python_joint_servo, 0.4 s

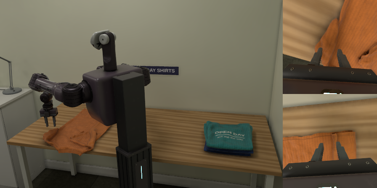R joints 82 21 -87 29 -75 -19 -29, 689 -337 116, 17 -24 -96, -82 -58 0, 35. L joints 97 15 -126 57 -63 23 -84, 619 176 94, 0 0 -100, -64 -77 0, 42. Torso joints 723. Base. Camera -1221 793 938, 74 -58 -33, -63 -78 -5
right.servo_j([1.434, 0.362, -1.511, 0.501, -1.316, -0.335, -0.512])
right.gripper.move(0.035)
left.servo_j([1.685, 0.270, -2.204, 1.003, -1.093, 0.402, -1.465])
left.gripper.move(0.042)
torso.move(0.723)
base.move(0.000, 0.000, 0.000)

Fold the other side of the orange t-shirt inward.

right.servo_j([1.432, 0.362, -1.511, 0.503, -1.315, -0.336, -0.511])
left.servo_j([1.601, 0.233, -2.179, 0.778, -1.129, 0.431, -1.715])
torso.move(0.724)
